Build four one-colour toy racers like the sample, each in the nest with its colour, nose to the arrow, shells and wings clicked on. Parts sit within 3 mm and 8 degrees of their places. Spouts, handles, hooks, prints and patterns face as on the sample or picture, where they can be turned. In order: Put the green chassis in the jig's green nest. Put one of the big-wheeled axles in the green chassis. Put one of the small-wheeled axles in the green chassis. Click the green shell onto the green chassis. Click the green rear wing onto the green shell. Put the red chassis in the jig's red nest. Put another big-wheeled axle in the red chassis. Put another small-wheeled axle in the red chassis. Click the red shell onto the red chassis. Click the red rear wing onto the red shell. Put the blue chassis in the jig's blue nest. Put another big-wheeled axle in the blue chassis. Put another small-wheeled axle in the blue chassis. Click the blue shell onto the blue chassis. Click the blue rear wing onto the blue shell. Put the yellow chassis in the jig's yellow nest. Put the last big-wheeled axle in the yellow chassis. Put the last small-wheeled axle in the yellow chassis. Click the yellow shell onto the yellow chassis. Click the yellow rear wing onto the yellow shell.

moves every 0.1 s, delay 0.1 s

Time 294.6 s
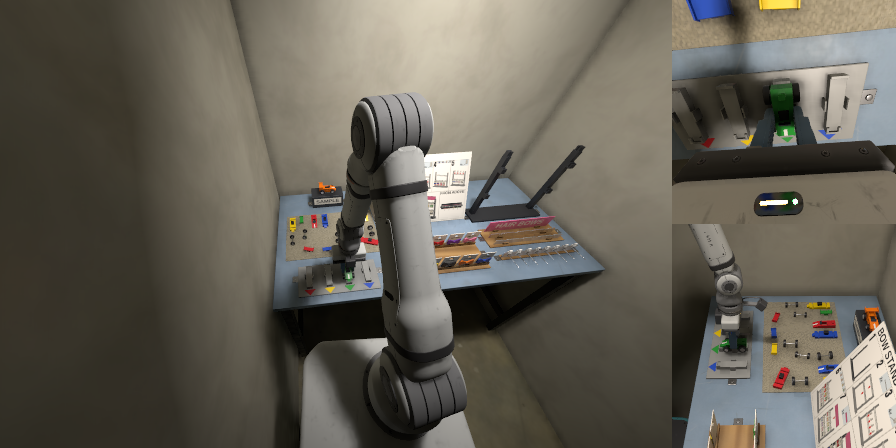C548 R512683361500600500599500512024e520538330 E497548

hold
R500506500
R500502500500500500510
R500501500500500500508
hold
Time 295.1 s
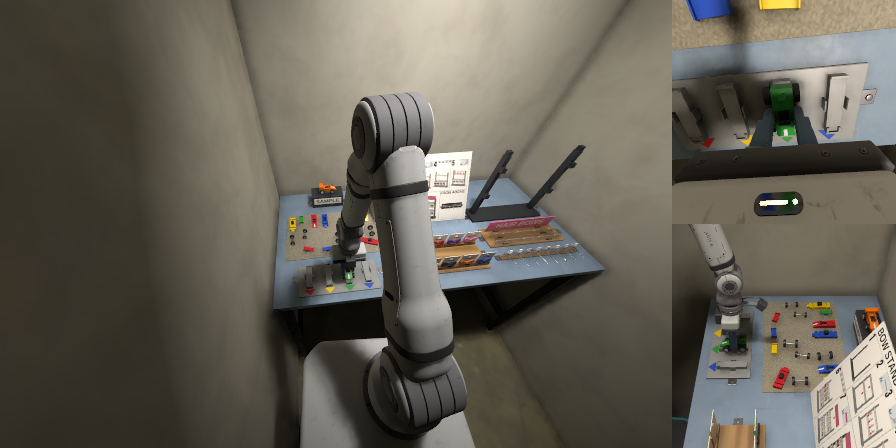C548 R512683361500600499599500512030e520537329 E497548

hold
hold
R500495500
R500490501501499501500
R497484504500497501500
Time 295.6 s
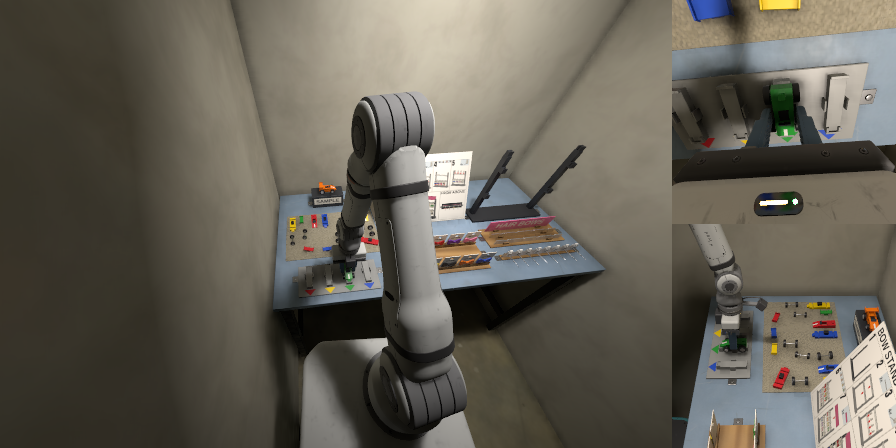C548 R512682361500600500599500512032e520537328 E497548

R493482510500493500515
R482487525500484500500
R472494538500475500500
R463499549500468500500
R460500554500465500500
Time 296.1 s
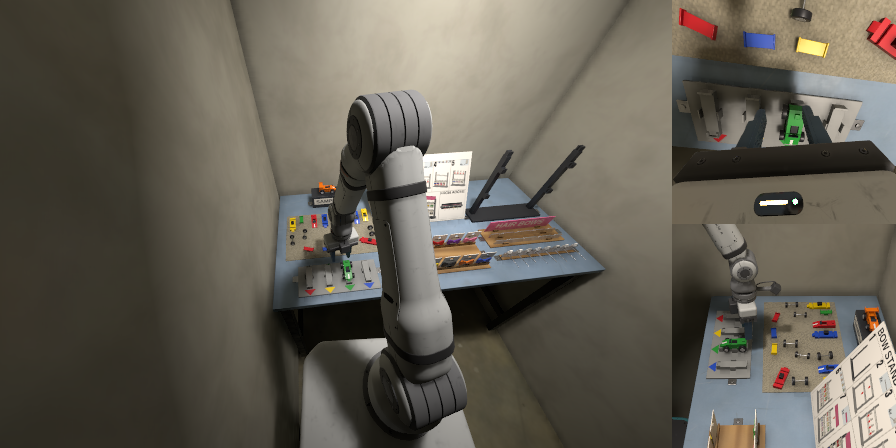C548 R504676372500600500593500538047e519536327 E497548

R459500556500463501500
R458500557500463501500
R458500557500463501500
R458501556501463501500
R459503556501463501500
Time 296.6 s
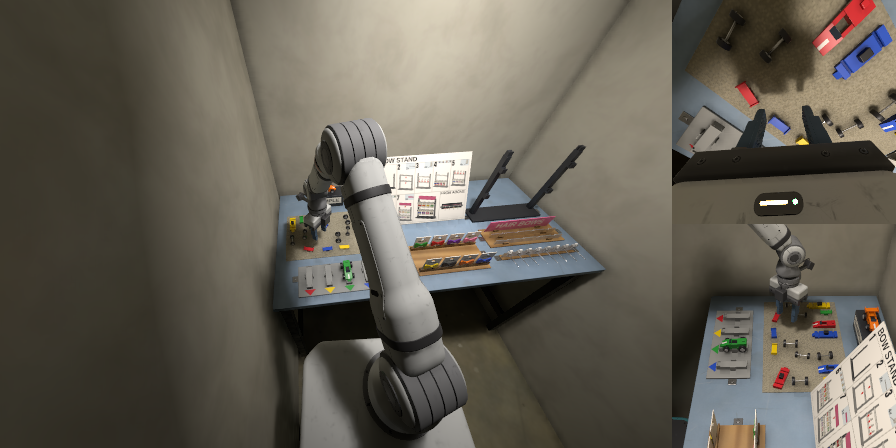C548 R482676401500600499551501586047e508550338 E497548

R459505556501463501500
R462510553501465500500
R466513547501470501500
R476512532500479501500
R487508518500488501500
